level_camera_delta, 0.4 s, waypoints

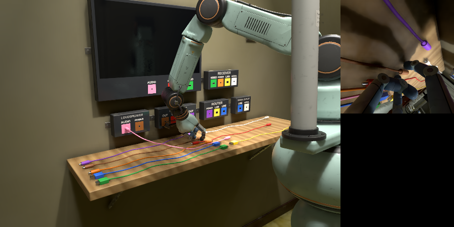R 110 363 1088, 41 82 40, 60 -57 56, 35, tips 0 29 103, 20 12 146, -20 13 146. Base. Camera 1171, 0 22 98, 100 1 0

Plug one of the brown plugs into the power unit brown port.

R501499501500500500498t500500499i499498501m501498501 B500500500
